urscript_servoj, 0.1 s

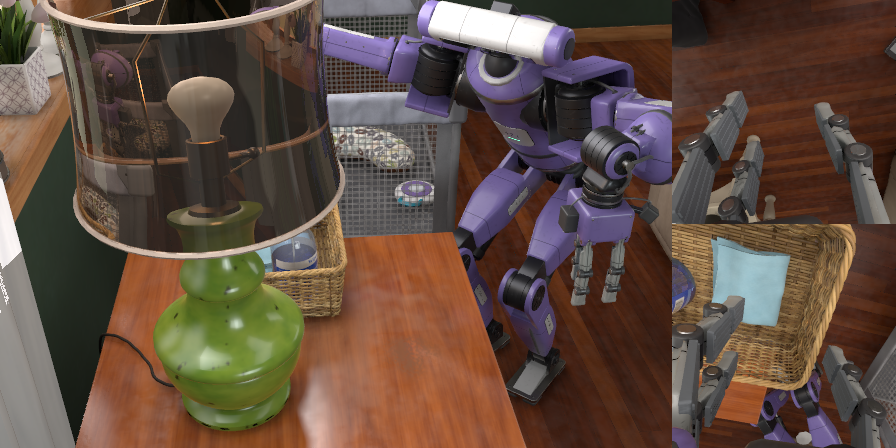R joints 136 92 -73 103 106 -102 88, 612 -282 851, 0 0 -100, -69 -72 0, 80. L joints 132 112 -78 107 106 -96 -15, 552 410 816, 0 -1 -100, -66 -75 1, 58. Torso joints 144. Camera 1663 842 1652, -63 -57 -54, -66 75 -2
servoj([2.3777, 1.6032, -1.2741, 1.7991, 1.8487, -1.7776, 1.5315]) # right
rq_move(96) # right
servoj([2.3042, 1.9506, -1.3592, 1.8757, 1.8449, -1.6778, -0.2587]) # left
rq_move(139) # left
set_torso([0.144])

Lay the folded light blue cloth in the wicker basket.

servoj([2.3779, 1.6514, -1.2607, 1.8238, 1.8649, -1.7989, 1.5147]) # right
servoj([2.3040, 1.9496, -1.3588, 1.8760, 1.8440, -1.6779, -0.2579]) # left
